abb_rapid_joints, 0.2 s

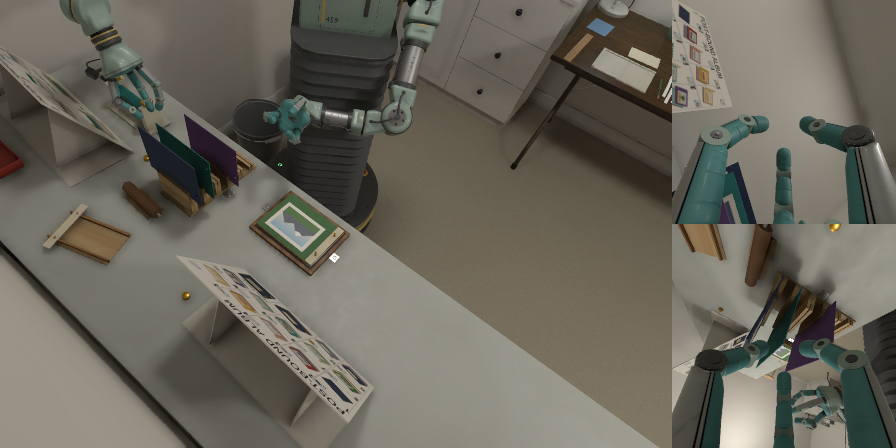R joints 74 85 -65 90 -91 88 15, 466 -482 227, 37 45 -81, -79 62 -1, 40, tips 0 -28 147, 24 14 147, -24 14 146. L joints 47 -3 -94 92 70 105 87, 492 -149 250, 82 -15 56, -40 55 73, 40, tips 0 28 146, 24 -14 147, -24 -14 146. Torso joints 362. Base. Camera 1270 -103 968, -56 9 -82, -1 99 12
T_ROB_R: MoveAbsJ [73.9,85.2,-65.4,90.4,-91.2,87.7,15.2], vmax, fine, tool0;
T_ROB_R: g_MoveTo 39.7;
T_ROB_R: Set_thumb [0.0,-28.0,146.9];
T_ROB_R: Set_index [24.1,14.1,146.7];
T_ROB_R: Set_middle [-23.9,13.9,146.3];
T_ROB_L: MoveAbsJ [47.2,-3.1,-94.0,91.9,69.9,104.9,87.1], vmax, fine, tool0;
T_ROB_L: g_MoveTo 40.0;
T_ROB_L: Set_thumb [0.0,28.3,146.3];
T_ROB_L: Set_index [24.2,-13.7,146.8];
T_ROB_L: Set_middle [-23.9,-14.2,146.3];
Set_torso [361.7];
Set_base [0.0,0.0,0.0];

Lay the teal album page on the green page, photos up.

T_ROB_R: g_MoveTo 40.0;
T_ROB_R: Set_thumb [0.0,-27.8,146.2];
T_ROB_R: Set_index [25.0,14.6,146.9];
T_ROB_R: Set_middle [-23.9,14.0,146.3];
T_ROB_L: MoveAbsJ [47.2,-3.6,-94.2,91.4,69.3,105.0,87.8], vmax, fine, tool0;
T_ROB_L: Set_thumb [0.0,28.4,146.3];
T_ROB_L: Set_index [23.9,-13.7,146.0];
T_ROB_L: Set_middle [-24.0,-14.4,146.3];
Set_base [0.1,-0.1,0.0];
